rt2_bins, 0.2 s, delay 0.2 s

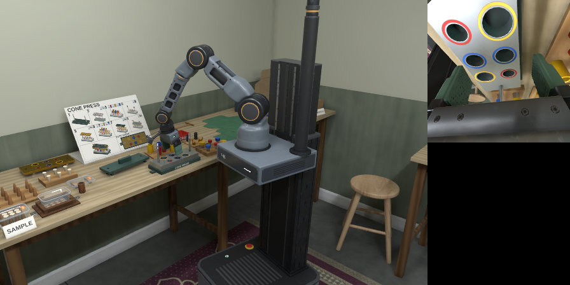R 275 -361 78, -21 -4 -98, 18 -98 0, 90. Base. Camera 973 1133 733, -50 -79 -35, -85 53 -1

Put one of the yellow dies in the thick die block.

0 139 81 132 130 112 100 144 128 128 128
